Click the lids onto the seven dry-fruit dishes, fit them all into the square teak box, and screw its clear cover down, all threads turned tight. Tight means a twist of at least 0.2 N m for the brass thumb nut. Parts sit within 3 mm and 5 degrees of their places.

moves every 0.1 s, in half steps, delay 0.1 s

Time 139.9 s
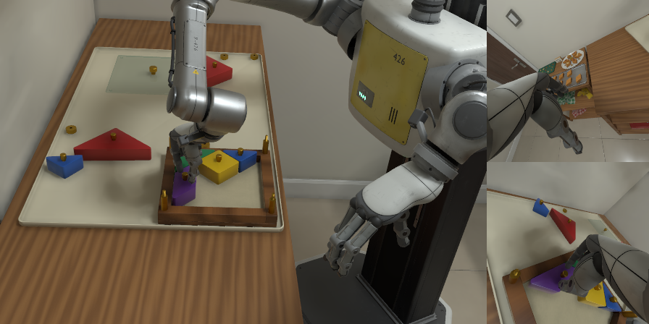C535 R478685500500600501441499581017t515528634i516574636m507547574r489543567e485593553 L554644403500600500590500544103t509510633i525388635m506387635r489387631e666584415

R502486502
R500468502
R489458506498498500500m499500501r500500501e504472511
R476456510498494500500t500502500i500497500
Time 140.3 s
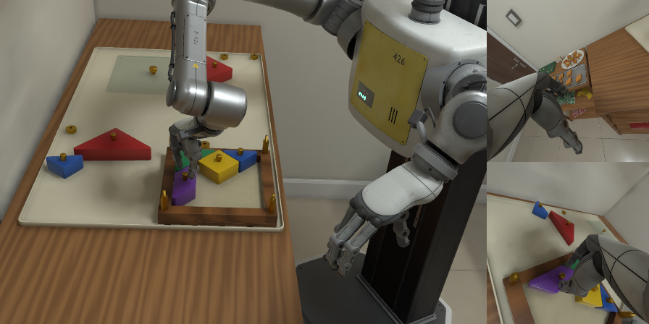C535 R478680500500600500441499581018t515527634i516575636m507547579r489543570e485591554 L554644403500600500590500544103t509510633i525388635m506387635r489387631e666584415

R451460514500488500500t500504499i500495499
R426470520500482500500t500501500i500497500m500500501
R411480522500478500500t500501500
R405488523500476500500
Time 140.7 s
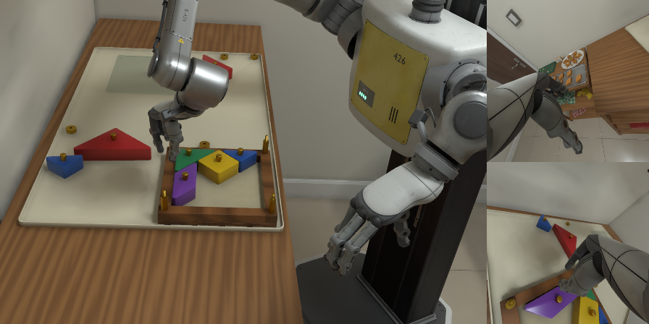C535 R465673503500600500433500574014t515529634i516572636m507547580r489543571e485586561 L554644403500600500590500544103t509510633i525388635m506387635r489387631e666583415

R403492525500474500500
R400494526500474502500
R400498526498474502500
R403500525498474502500
